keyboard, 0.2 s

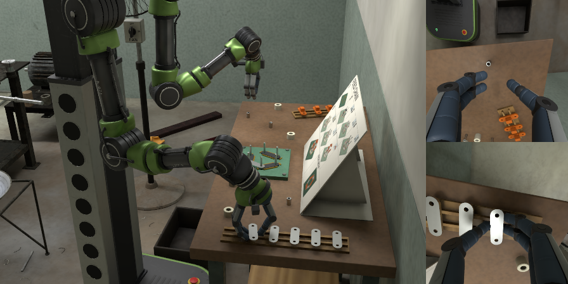R 80 795 1098, 0 100 0, -100 0 -9, 21, tips 0 -20 146, 12 19 147, -12 17 146. L 135 724 1893, 0 100 0, 35 0 94, 33, tips 0 26 145, 12 -25 147, -12 -25 147. Base. Camera 820, -1 44 90, 100 3 0

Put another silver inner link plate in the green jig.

R> z2 middle 0 1 0 L> x1
